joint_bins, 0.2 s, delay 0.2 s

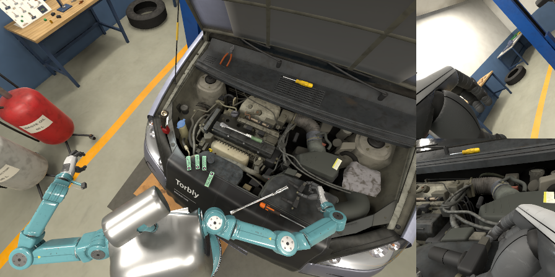R joints 121 124 -104 46 141 -74 -25, 185 -748 898, 54 52 -66, 69 -72 0, 35, tips 15 12 124, 15 81 125, 6 43 67. L joints -24 90 69 133 65 -65 48, 500 360 1119, 50 0 -87, -87 0 -50, 46, tips 15 -16 124, 21 -77 125, 4 -77 125. Torso joints 204. Base. Camera 4 -256 2006, 48 -3 -88, -19 -98 -7

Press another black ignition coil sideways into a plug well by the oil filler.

113 131 147 141 126 128 136 55 128 128 128 128 128 128 128 128 128 128 128 128 128 128 128 128 122 128 128 128 128 128 128 128 128 128 128 128 128 128
